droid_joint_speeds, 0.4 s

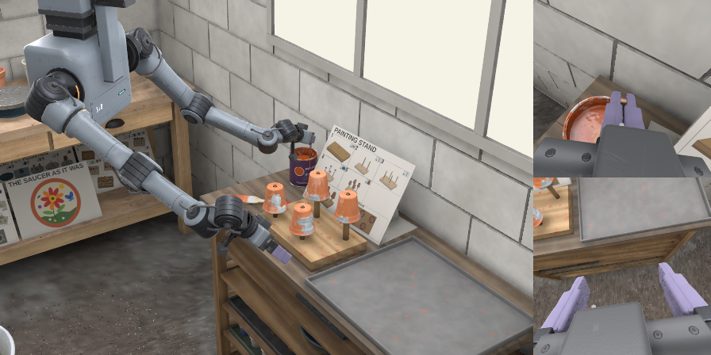R joints 57 1 48 46 -43 -88 -44, 735 -298 1177, 39 52 -76, 80 -59 0, 94. L joints 22 28 -19 58 56 -56 35, 541 645 1039, 19 84 -50, 97 -22 -1, 6. Torso joints 725. Base. Camera 1303 -1848 2300, -31 82 -48, 94 35 -1

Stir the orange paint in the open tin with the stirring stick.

[0.00, 0.00, 0.00, -0.01, 0.00, 0.00, 0.00, 0.00, -0.34, 0.12, 0.17, 0.37, 0.02, -0.05, -0.05, 1.00, 0.000, 0.000, 0.000, 0.000]
